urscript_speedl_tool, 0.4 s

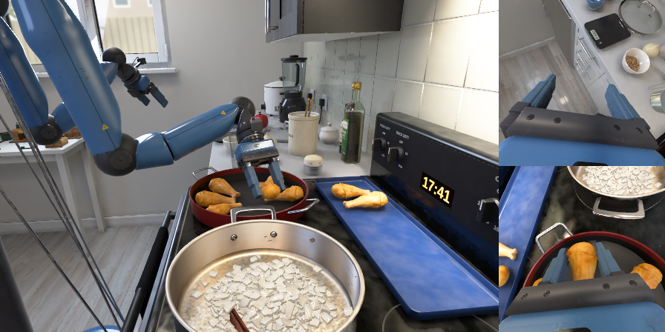R 38 307 673, 28 75 -60, -91 0 -42, 52. L -378 169 1234, 36 75 56, 84 0 -54, 94. Base. Camera 388, -1 34 94, 100 3 0

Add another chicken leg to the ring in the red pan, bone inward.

speedl(in_tool([-0.035, 0.111, 0.080, -0.32, 0.01, 0.35]), a=5) # right
rq_move(123) # right
speedl(in_tool([0.000, 0.000, 0.000, 0.00, 0.00, 0.00]), a=5) # left
rq_move(0) # left
set_base([0.000, 0.000, 0.000])
